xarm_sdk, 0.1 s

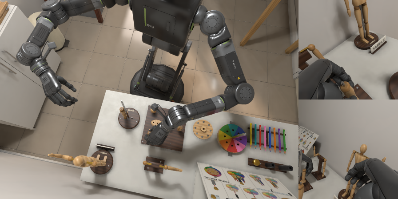R 536 -183 313, -6 56 -82, 68 62 38, 50, tips 15 14 125, 21 79 126, 4 80 125, -12 80 122, -27 82 109. L 517 164 105, -4 -33 -94, -100 10 1, 15, tips 15 -32 124, 21 -62 125, 4 -62 125, -13 -57 122, -28 -59 110. Base. Camera 645 222 1033, -30 -14 -94, -43 90 0
right.set_servo_cartesian([536.0, -183.4, 312.6, 155.2, -25.0, 143.5])
right.set_gripper_position(442)
right.move_thumb(14.7, 14.4, 124.6)
right.move_index(21.0, 79.1, 125.6)
right.move_middle(4.1, 79.6, 125.3)
right.move_ring(-12.4, 80.0, 121.7)
right.move_little(-27.3, 82.1, 109.0)
left.set_servo_cartesian([516.6, 163.9, 104.5, 179.4, -19.2, -95.3])
left.set_gripper_position(130)
left.move_thumb(15.5, -32.3, 124.1)
left.move_index(21.3, -61.6, 125.0)
left.move_middle(3.7, -62.2, 124.8)
left.move_ring(-12.5, -56.8, 121.9)
left.move_little(-27.6, -58.6, 109.6)
base.move(0.0, 0.0, 0.0)

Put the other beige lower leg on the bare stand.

right.set_servo_cartesian([535.8, -183.5, 313.0, 155.2, -25.0, 143.5])
right.set_gripper_position(443)
right.move_thumb(14.8, 14.1, 124.7)
right.move_index(20.9, 79.0, 125.7)
right.move_middle(4.1, 79.5, 125.8)
right.move_ring(-12.4, 79.8, 121.7)
right.move_little(-27.0, 81.9, 108.8)
left.set_servo_cartesian([505.8, 105.0, 110.3, 179.5, -18.5, -95.3])
left.set_gripper_position(4)
left.move_thumb(15.1, -35.8, 123.3)
left.move_index(21.1, -60.0, 124.4)
left.move_middle(3.8, -60.9, 124.3)
left.move_ring(-12.5, -57.4, 121.9)
left.move_little(-27.6, -58.5, 109.6)
base.move(-0.2, -0.1, 0.0)
